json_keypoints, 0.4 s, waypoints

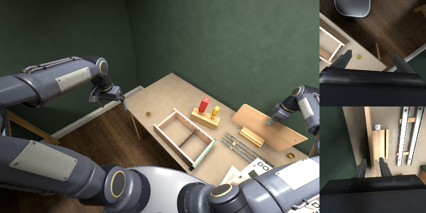R 530 -570 981, 0 0 -100, -79 62 0, 34. L 371 299 1127, 0 0 -100, 0 100 0, 110. Base. Camera 48 12 1582, 62 11 -78, 17 -99 0
{"right": {"points": [529.9, -570.5, 1101.2, 551.5, -586.8, 981.2, 509.0, -553.7, 981.2]}, "left": {"points": [371.5, 299.0, 1246.9, 371.4, 363.7, 1126.7, 371.6, 233.7, 1127.0]}, "base": [0.0, 0.0, 0.000]}

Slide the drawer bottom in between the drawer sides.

{"right": {"points": [529.8, -570.7, 1101.1, 538.1, -576.6, 981.1, 522.3, -564.2, 981.1]}, "left": {"points": [371.6, 299.2, 1246.8, 371.5, 363.9, 1126.6, 371.7, 233.9, 1126.9]}}
